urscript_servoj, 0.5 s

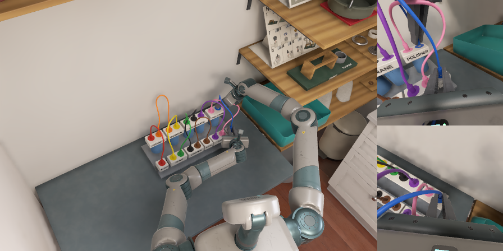R joints 98 31 -115 59 117 -45 -18, 873 -251 152, 43 31 -85, 61 -80 1, 13. L joints 61 -15 -84 62 -3 -62 77, 758 -287 74, 87 -25 -43, -28 -96 0, 13. Torso joints 688. Base. Camera -275 319 1559, 59 -21 -78, -29 -96 3
servoj([1.7123, 0.5445, -2.0130, 1.0242, 2.0364, -0.7866, -0.3221]) # right
rq_move(229) # right
servoj([1.0620, -0.2603, -1.4590, 1.0877, -0.0570, -1.0859, 1.3489]) # left
rq_move(230) # left
set_torso([0.688])
set_base([0.000, 0.000, 0.0000])

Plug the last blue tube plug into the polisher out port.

servoj([1.6614, 0.5176, -2.0001, 0.9621, 2.0488, -0.7987, -0.3567]) # right
rq_move(254) # right
servoj([1.0489, -0.2769, -1.4581, 1.0237, -0.0276, -1.0456, 1.3359]) # left
rq_move(255) # left
set_torso([0.685])
